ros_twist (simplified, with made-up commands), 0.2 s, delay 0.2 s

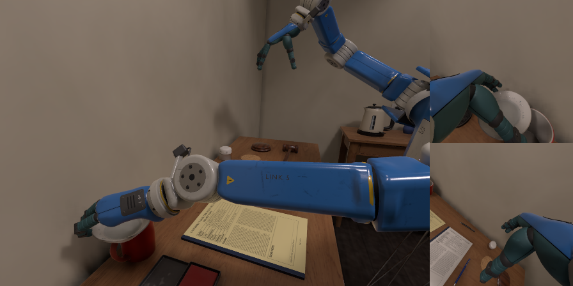R 570 -62 436, 0 0 -100, 100 0 0, 96, tips 15 -12 123, 21 106 124, 4 106 125. L 792 512 131, 59 -31 -74, -61 -78 -16, 96, tips 18 24 117, 21 -101 125, 3 -92 125. Base. Camera 475 780 406, 35 -89 -30, -93 -36 0

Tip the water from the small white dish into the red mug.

right_twist: {linear: {x: 0.000, y: 0.000, z: 0.000}, angular: {x: 0.00, y: 0.00, z: 0.00}}
right_gripper: {position: 0.096}
right_thumb: {thumb_x: 0.000, thumb_y: 0.000, thumb_z: 0.000}
right_index: {index_x: 0.000, index_y: 0.000, index_z: 0.000}
right_middle: {middle_x: 0.000, middle_y: 0.000, middle_z: 0.000}
left_twist: {linear: {x: -0.002, y: -0.004, z: 0.001}, angular: {x: 0.00, y: 0.00, z: 0.00}}
left_gripper: {position: 0.090}
left_thumb: {thumb_x: 0.000, thumb_y: 0.000, thumb_z: 0.000}
left_index: {index_x: 0.000, index_y: 0.000, index_z: 0.000}
left_middle: {middle_x: 0.000, middle_y: 0.000, middle_z: 0.000}
cmd_vel: {linear: {x: 0.000, y: 0.000}, angular: {z: 0.00}}
